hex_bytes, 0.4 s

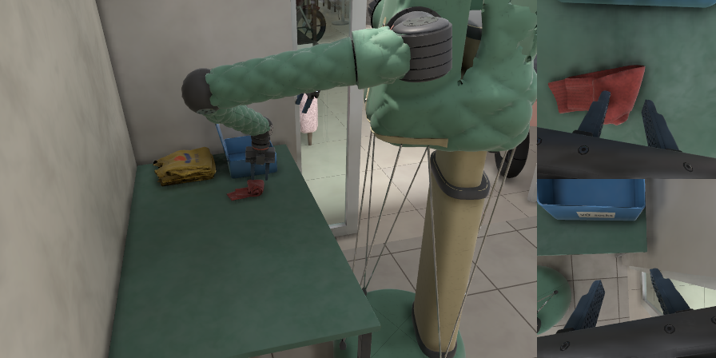R 96 701 1813, -37 92 11, -34 -24 91, 60. L -94 863 1505, -10 99 0, 99 10 1, 43. Base. Camera 923, -3 50 86, 100 7 0

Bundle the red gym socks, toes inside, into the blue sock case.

8008008008008008007367FA8188F188E7F67FF9CC800800800
